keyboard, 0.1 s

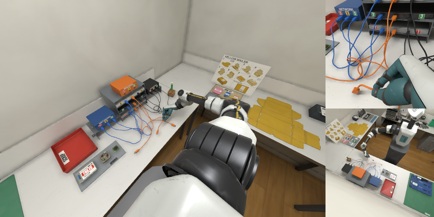R 11 652 476, -34 74 -58, -82 7 57, 0, tips 16 40 125, 17 51 126, 7 45 63, -10 43 56, -22 42 51. Base. Head -50 48. Camera 748, 0 75 67, 100 0 0

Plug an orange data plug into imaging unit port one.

> d2 f8 w2 i2 e1 j3
